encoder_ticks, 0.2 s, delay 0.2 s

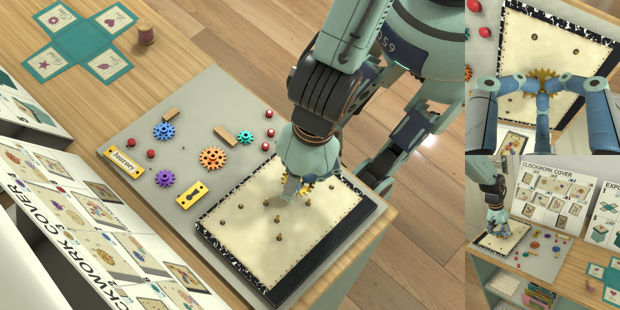R joints -18 29 103 -5 39 -64, 453 152 861, 1 0 -100, 7 100 0, 9, tips 0 -12 132, 10 6 132, -11 7 132. Torso joints 240. Camera 839 442 1713, -33 -39 -86, -80 60 3
1844,2377,3217,1990,2495,1315,9,0,-12,132,10,6,132,-11,7,132,240

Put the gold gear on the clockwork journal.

1804,2399,3195,1988,2497,1363,0,0,-2,124,-4,-2,121,3,-1,121,240
